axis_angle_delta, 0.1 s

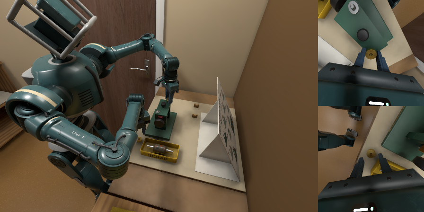R 324 -12 73, -1 0 -100, 83 56 -1, 42. L 451 175 170, 0 0 -100, -54 84 0, 31. Base. Camera 512 -564 715, -12 77 -63, 99 17 2

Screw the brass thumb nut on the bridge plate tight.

right position: 0.0 0.0 0.0
left position: 0.0 0.0 0.0; rotation: 0.00 0.00 -1.00 31.0; gripper: 2.4
